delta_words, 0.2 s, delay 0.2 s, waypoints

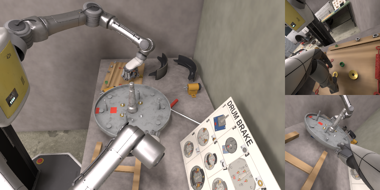R 21 723 469, 0 100 1, 13 -1 99, 39, tips 31 105 101, 29 155 105, 5 165 112, -19 156 105. L -68 772 1049, 0 100 0, 86 0 51, 19, tips 16 -26 123, 17 -76 124, 7 -47 80, -11 -44 71. Base. Camera 804, 0 65 76, 100 0 0

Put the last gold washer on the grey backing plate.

R down 1 near 1 tipaway 0 open 1t500500500i500500500m500501496r500500501 L down 22 tipaway 0 open 1t500500500i500500500m500500499r500500500 B500500500
